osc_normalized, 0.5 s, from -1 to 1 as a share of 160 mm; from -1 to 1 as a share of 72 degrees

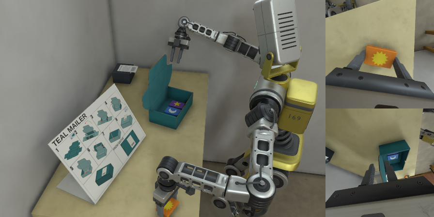R 582 -189 197, 0 50 -87, -100 -3 -1, 30. L 277 548 24, 0 0 -100, 17 99 0, 77. Base. Camera 23 1106 960, 35 -71 -62, -90 -44 0

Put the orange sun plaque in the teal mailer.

[0.000, 0.000, 0.000, 0.000, 0.000, 0.000, 0.45, 0.112, -0.310, 0.299, 0.002, -0.003, -0.111, -0.30, 0.000, 0.000, 0.000]
